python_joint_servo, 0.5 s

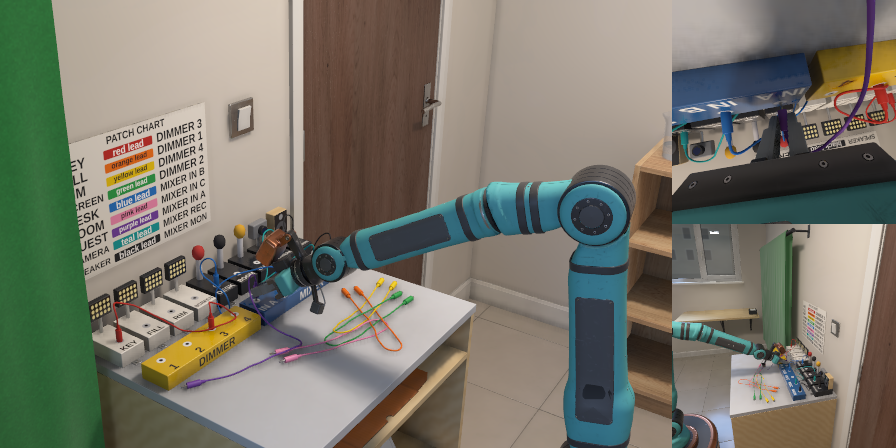R joints -32 2 116 9 4 -10, 704 408 67, 71 46 -53, -54 84 0, 12. Camera -710 1126 949, 76 -50 -41, -54 -84 2
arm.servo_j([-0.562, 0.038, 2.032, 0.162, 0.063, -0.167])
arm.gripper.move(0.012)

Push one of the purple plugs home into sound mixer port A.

arm.servo_j([-0.562, 0.052, 2.050, 0.247, 0.036, -0.252])
arm.gripper.move(0.000)
